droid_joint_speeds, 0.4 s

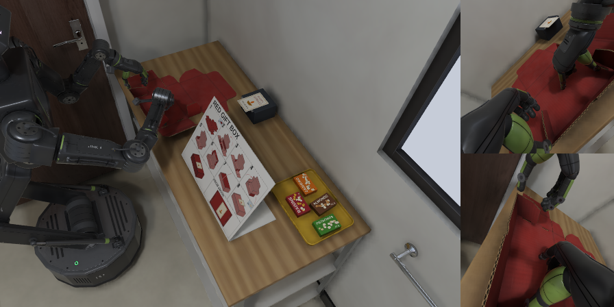R joints 62 15 -74 76 74 -55 -22, 508 60 13, 2 1 -100, 25 97 1, 67, tips 14 -10 123, 14 99 126, 6 44 66, -10 42 59, -22 40 54. L joints 18 15 -8 128 15 -105 12, 440 199 87, 1 0 -100, -99 10 -1, 52, tips 15 -11 124, 20 -82 125, 4 -74 126, -13 -74 123, -29 -75 110. Torso joints 394. Base. Camera 284 -1075 1188, 27 55 -79, 91 -41 3

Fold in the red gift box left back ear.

[0.00, 0.00, 0.00, 0.00, 0.00, 0.00, 0.00, 0.44, 0.002, 0.000, 0.000, 0.002, 0.002, 0.000, 0.000, 0.000, 0.007, 0.000, -0.002, 0.007, 0.002, 0.000, 0.004, 0.42, 0.34, 0.33, -0.82, 1.09, 0.37, -1.08, 0.47, 0.000, -0.023, 0.003, 0.002, 0.021, 0.003, 0.002, -0.008, -0.003, 0.001, -0.011, -0.001, 0.002, -0.011, -0.002, -0.001, 0.000, 0.000, 0.000]
